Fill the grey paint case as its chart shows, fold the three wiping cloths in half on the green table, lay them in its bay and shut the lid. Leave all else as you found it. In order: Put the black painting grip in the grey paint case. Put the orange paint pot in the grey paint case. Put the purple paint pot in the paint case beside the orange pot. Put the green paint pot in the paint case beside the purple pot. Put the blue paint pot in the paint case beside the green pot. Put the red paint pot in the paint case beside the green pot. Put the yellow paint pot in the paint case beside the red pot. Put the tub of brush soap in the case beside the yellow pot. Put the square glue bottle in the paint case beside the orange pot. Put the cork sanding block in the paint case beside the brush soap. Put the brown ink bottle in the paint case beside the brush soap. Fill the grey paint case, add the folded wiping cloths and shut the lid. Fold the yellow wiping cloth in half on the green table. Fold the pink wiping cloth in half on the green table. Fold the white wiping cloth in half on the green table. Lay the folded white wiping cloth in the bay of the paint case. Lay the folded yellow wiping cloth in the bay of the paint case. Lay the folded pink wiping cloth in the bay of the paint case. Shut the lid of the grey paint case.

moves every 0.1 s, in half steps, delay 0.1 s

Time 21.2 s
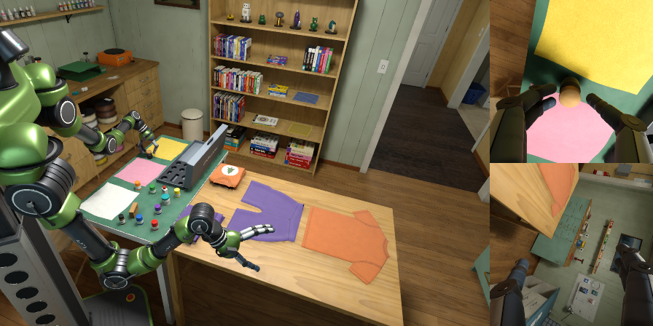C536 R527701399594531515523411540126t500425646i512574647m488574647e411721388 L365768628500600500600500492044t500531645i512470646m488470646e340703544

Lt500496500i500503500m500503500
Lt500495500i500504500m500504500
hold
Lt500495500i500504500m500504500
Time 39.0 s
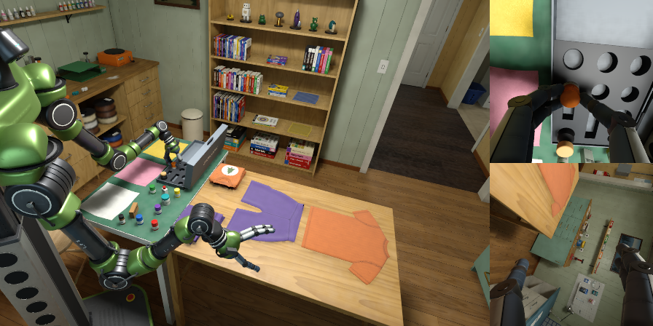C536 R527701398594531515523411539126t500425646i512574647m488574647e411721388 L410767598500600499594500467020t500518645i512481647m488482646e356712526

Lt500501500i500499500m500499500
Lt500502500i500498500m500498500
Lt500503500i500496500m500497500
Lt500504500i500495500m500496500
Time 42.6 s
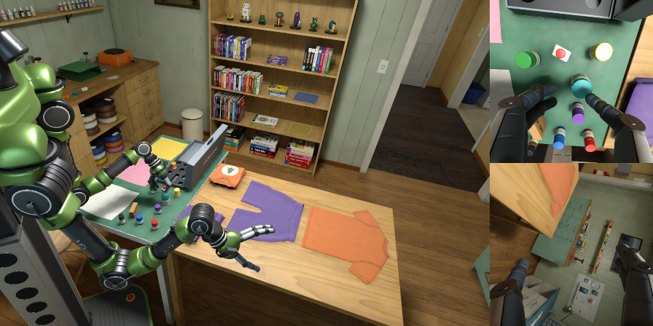C536 R527701398594531515524411539126t500425646i512574647m488574647e411720388 L408757527499600500594501467042t500530645i512471647m488471647e329724478

L496516413
L496522431
L497530452
L497534470
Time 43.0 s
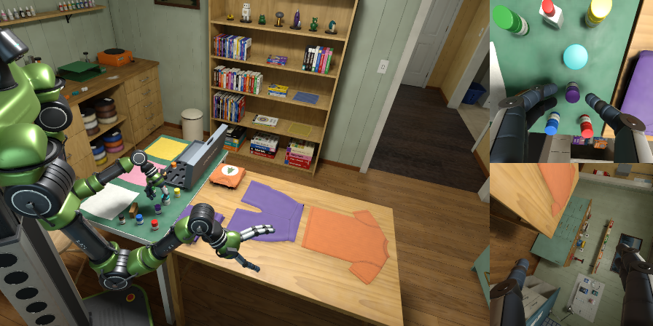C536 R527701398594531515524411539126t500425646i512574647m488574647e411720388 L408759513499600500594501467042t500530645i512471647m488471647e320723474

L497538483
L497538492
L497536496
L498530499
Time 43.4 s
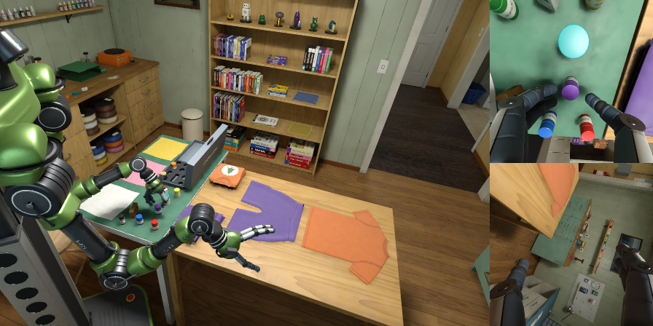C536 R527701398594531515524411539126t500425646i512574647m488574647e411720388 L408765509500600500594500467042t500530645i512471647m488471647e317722473

L498520499
hold
hold
hold
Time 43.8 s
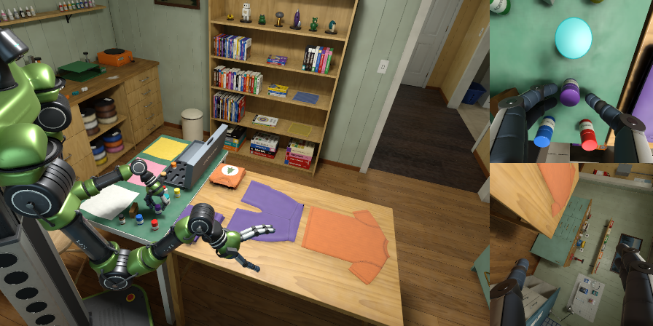C536 R527701398594531515524411539126t500425646i512574647m488574647e411720388 L408769509500600500594500467042t500530645i512471647m488471647e316722473

hold
Lt500495500i500505500m500505500
hold
Lt500495500i500505500m500505500
Lt500495500i500505500m500505500
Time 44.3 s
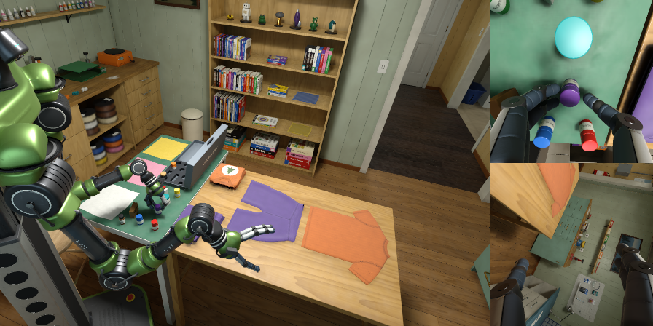C536 R527701398594531515524411539126t500425646i512574647m488574647e411720388 L408769509500600500594500467035t500526645i512474647m488475647e316722473

Lt500495500i500505500m500505500
Lt500495500i500505500m500505500
Lt500495500i500505500m500505500
Lt500501500i500501500m500505500
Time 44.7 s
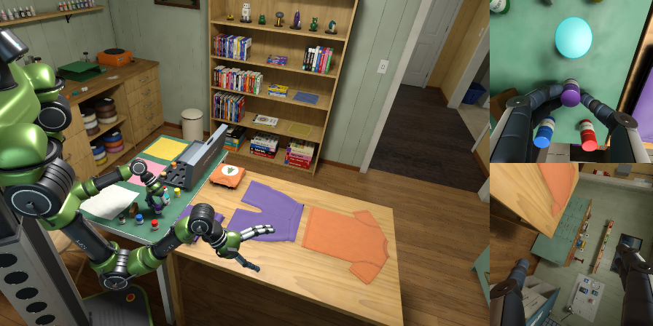C536 R527701398594531515524411539126t500425646i512574647m488574647e411720388 L408769509500600500594500467024t500521646i512479647m488480647e316722473

Lt500501500m500505500
Lt500495498i500504498m500502499
Lt500489497i500507498m500503498
Lm500503498
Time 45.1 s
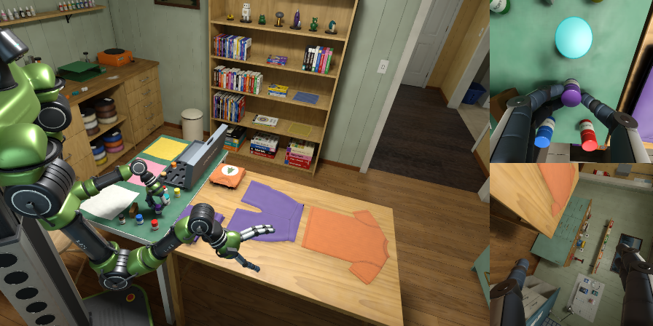C536 R527701398594531515524411539126t500425646i512574647m488574647e411720388 L407769509500600500594500467022t500520645i512481646m488483647e316722473

Lm500505498
Li500508498
hold
Lm500506498
hold
Lt500492497
Li500509497
L497494501
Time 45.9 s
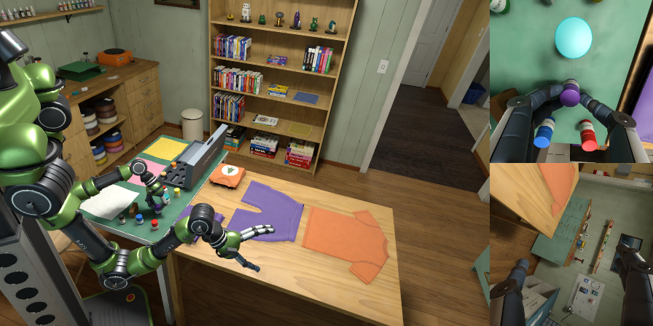C536 R527701398594531515524411539126t500425646i512574647m488574647e411720388 L408769509500600500594500467020t500518645i512480647m488483646e316722473

L497484501t500491497
L498472499m500507498
L498460499
L498452499
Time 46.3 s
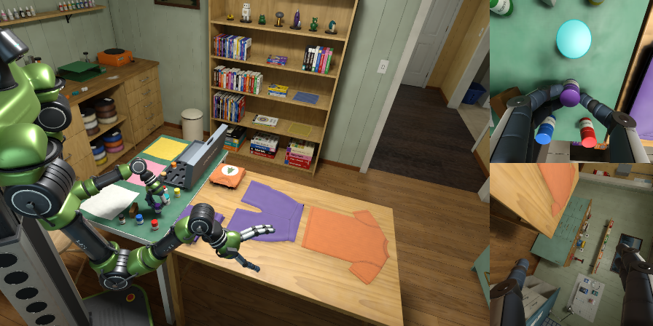C536 R527701398594531515524411539126t500425646i512574647m488574647e411720388 L407767509500600500594500467020t500518645i512480647m488483646e316722473

L499446502i500510497
L500444504
L500444513
L500450527
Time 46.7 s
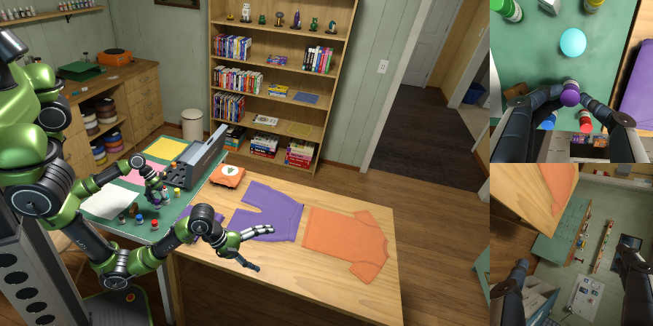C536 R527701398594531515524411539126t500425646i512574647m488574647e411720388 L408759509500600500594500467020t500518645i512480647m488483646e318723473

L500458545
L501468565
L503476584
L504484600
